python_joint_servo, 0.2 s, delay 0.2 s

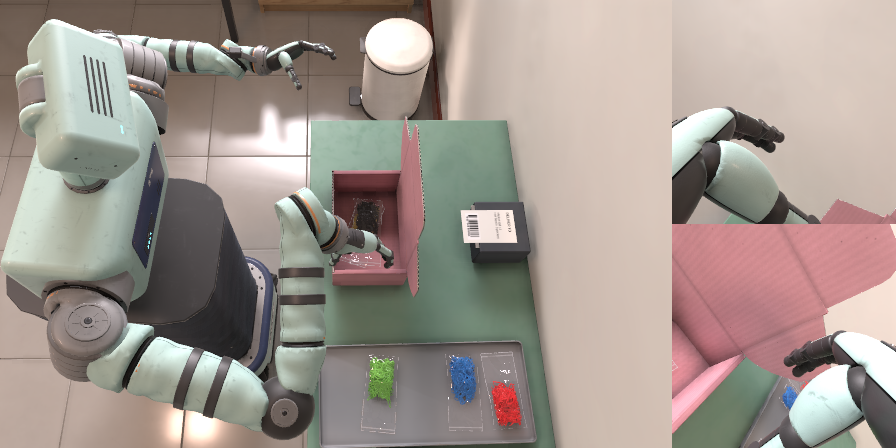R joints 81 35 -57 116 97 -139 126, 477 -41 203, 3 -18 -98, 99 11 1, 81, tips 13 -11 103, 18 89 104, 3 89 106. L joints -34 39 20 132 28 11 97, 364 377 216, 72 -69 9, -66 -72 -20, 81, tips 13 10 103, 18 -89 104, 3 -89 105. Torso joints 218. Camera 440 -356 1152, -1 38 -93, 100 5 1
right.servo_j([1.420, 0.619, -1.000, 2.032, 1.700, -2.427, 2.201])
right.gripper.move(0.081)
right.move_thumb(0.013, -0.011, 0.103)
right.move_index(0.018, 0.089, 0.104)
right.move_middle(0.003, 0.089, 0.106)
left.servo_j([-0.587, 0.677, 0.348, 2.302, 0.482, 0.187, 1.690])
left.gripper.move(0.081)
left.move_thumb(0.013, 0.010, 0.103)
left.move_index(0.018, -0.089, 0.104)
left.move_middle(0.003, -0.089, 0.105)
torso.move(0.218)

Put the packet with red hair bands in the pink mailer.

right.servo_j([1.251, 0.870, -0.792, 2.154, 1.710, -2.371, 1.975])
right.gripper.move(0.080)
right.move_thumb(0.013, -0.012, 0.103)
right.move_index(0.018, 0.090, 0.104)
left.servo_j([-0.586, 0.676, 0.347, 2.301, 0.482, 0.187, 1.690])
